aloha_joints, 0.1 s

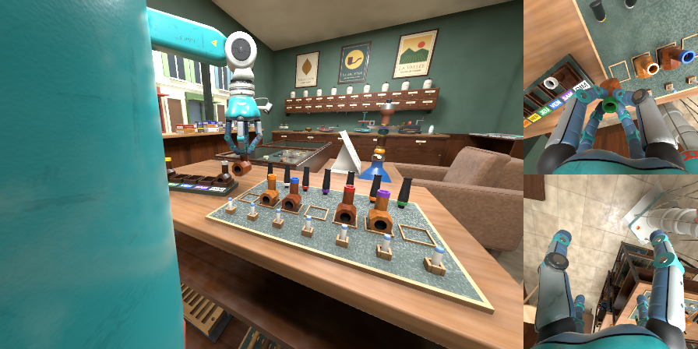R joints 89 83 -52 121 118 -105 -26, 341 -299 1128, 0 1 -100, 0 100 1, 126, tips 0 -73 123, 72 0 123, 0 72 123, -72 0 123. L joints 62 113 -63 120 -73 78 -12, 324 488 996, 1 0 -100, 82 -57 1, 14, tips 0 13 123, 14 0 123, 0 -15 123, -14 0 123. Torso joints 425. Base. Head 58 16. Camera 126 79 1064, 50 82 -28, 85 -53 0
[1.074, 1.969, -1.105, 2.087, -1.278, 1.365, -0.210, 0.11, 0.000, 0.013, 0.123, 0.014, 0.000, 0.123, 0.000, -0.015, 0.123, -0.014, 0.000, 0.123, 1.550, 1.450, -0.902, 2.116, 2.064, -1.836, -0.451, 1.00, 0.000, -0.073, 0.123, 0.072, 0.000, 0.123, 0.000, 0.072, 0.123, -0.072, 0.000, 0.123, 0.425, 0.000, 0.000, 0.000, 1.018, 0.287]

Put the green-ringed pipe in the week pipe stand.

[1.062, 2.100, -1.119, 2.029, -1.201, 1.374, -0.360, 0.00, 0.000, 0.005, 0.120, 0.003, 0.000, 0.118, 0.000, -0.005, 0.118, -0.002, 0.000, 0.118, 1.550, 1.450, -0.902, 2.116, 2.063, -1.836, -0.451, 1.00, 0.000, -0.073, 0.123, 0.072, 0.000, 0.123, 0.000, 0.072, 0.123, -0.072, 0.000, 0.123, 0.425, 0.000, 0.000, 0.000, 1.017, 0.288]
